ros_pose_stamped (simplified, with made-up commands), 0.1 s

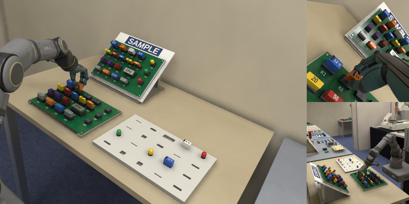R 584 259 40, 2 0 -100, 100 -2 2, 10, tips 13 28 105, 20 50 105, 5 50 105. Base. Camera -52 -471 581, 74 43 -52, 57 -81 14
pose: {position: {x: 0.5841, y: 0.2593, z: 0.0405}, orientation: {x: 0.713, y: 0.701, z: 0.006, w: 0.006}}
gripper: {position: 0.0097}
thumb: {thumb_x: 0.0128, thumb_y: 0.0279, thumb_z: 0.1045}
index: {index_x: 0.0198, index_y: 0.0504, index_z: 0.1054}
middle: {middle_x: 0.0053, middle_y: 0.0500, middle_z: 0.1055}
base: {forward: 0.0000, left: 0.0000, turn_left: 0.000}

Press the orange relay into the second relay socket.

pose: {position: {x: 0.5846, y: 0.2595, z: 0.0399}, orientation: {x: 0.701, y: 0.713, z: 0.005, w: 0.006}}
gripper: {position: 0.0000}
thumb: {thumb_x: 0.0145, thumb_y: 0.0475, thumb_z: 0.0971}
index: {index_x: 0.0184, index_y: 0.0419, index_z: 0.1023}
middle: {middle_x: 0.0046, middle_y: 0.0406, middle_z: 0.1011}
base: {forward: 0.0001, left: 0.0000, turn_left: 0.000}
